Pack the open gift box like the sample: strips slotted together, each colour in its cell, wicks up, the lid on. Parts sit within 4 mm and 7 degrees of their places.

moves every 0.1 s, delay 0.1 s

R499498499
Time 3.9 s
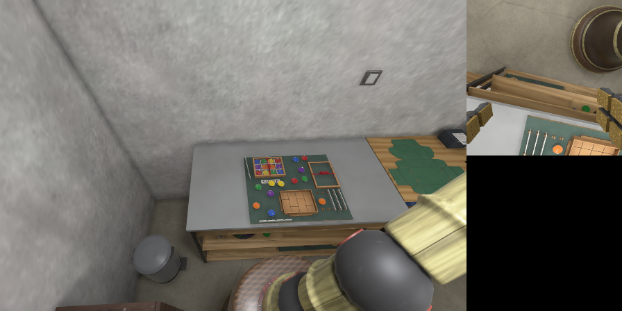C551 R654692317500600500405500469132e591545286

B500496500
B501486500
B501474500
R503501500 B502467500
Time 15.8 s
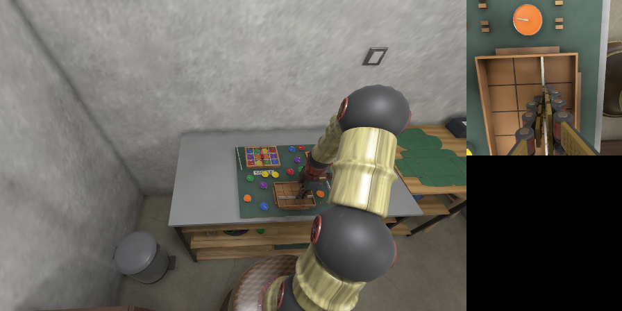C551 R581720374500600499505499400002e564560326

R499502498
R499499499
hold
hold
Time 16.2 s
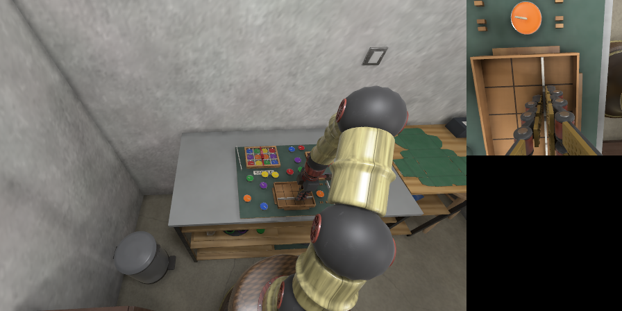C551 R580721374500600499505499400012e564560326

hold
hold
hold
R496485502501504500500
R490474507501508500500
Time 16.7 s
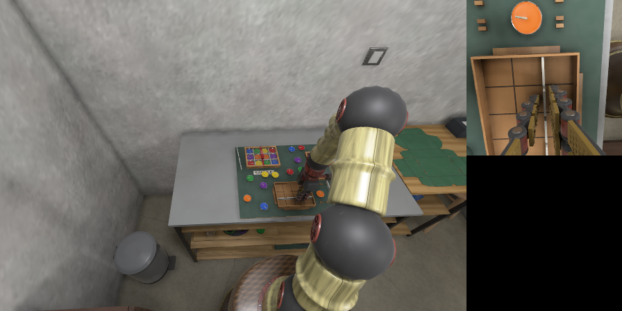C551 R580720374499600500503500400014e563559325

R477477518500515500500
R464490528499522500500
R457497536500525500500
R456498537500525500500
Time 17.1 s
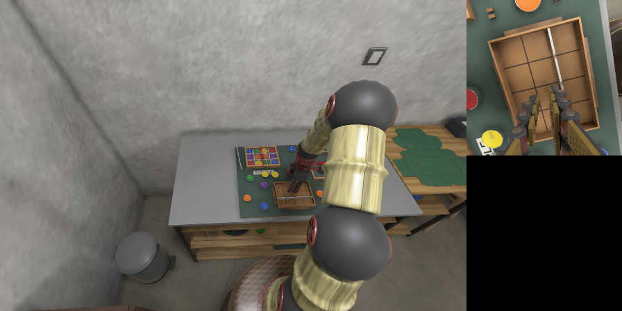C551 R567714385500600500475500403014e555558328

R456498535500526500500
R456498534501526500500
R457498535501526501500
R457498536501526501500
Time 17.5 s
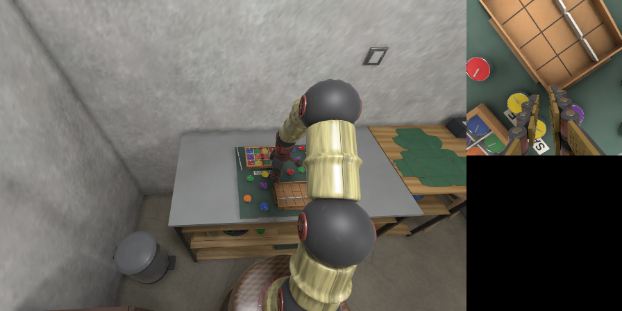C551 R549714400500600500441500419014e545562335

R457499536501526501500
R456499535501526500500
R456498536501526500500
R456498536501525501500
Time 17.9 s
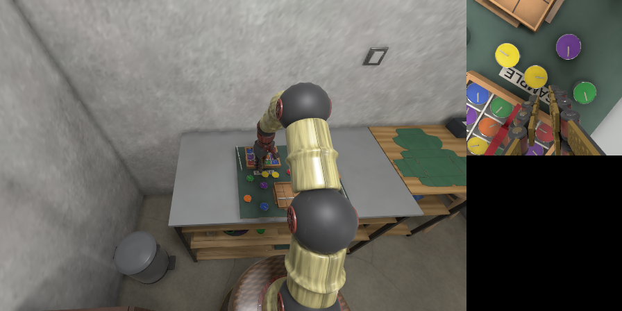C551 R531714415501600500415500447014e535569342

R457499536501525501500
R459500534501525501500
R466503528501520501500
R475505520500513501500
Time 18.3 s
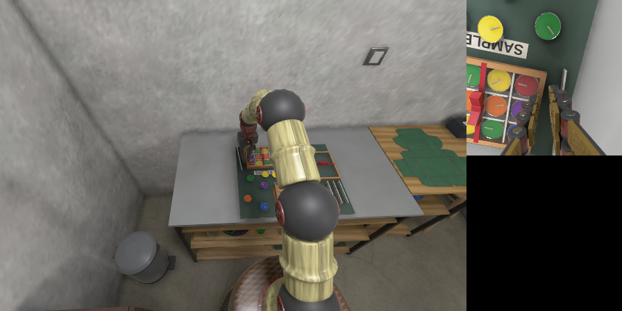C551 R514714429500600500402500478014e527578349

R487503510500507500500
R496499503501502500500
hold
R502498499
